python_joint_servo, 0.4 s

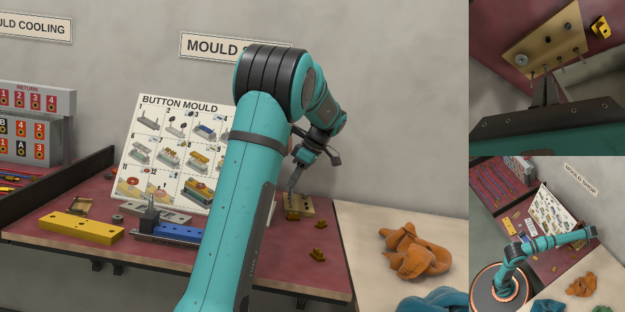R joints -4 16 91 21 74 -96, 800 122 71, -2 34 -94, -100 -7 0, 3. Base. Camera -396 -253 444, 87 42 -24, 46 -88 11
arm.servo_j([-0.061, 0.274, 1.590, 0.363, 1.295, -1.683])
arm.gripper.move(0.003)
base.move(0.000, 0.000, 0.000)

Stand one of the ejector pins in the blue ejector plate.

arm.servo_j([0.024, 0.245, 1.572, 0.355, 1.363, -1.733])
arm.gripper.move(0.000)
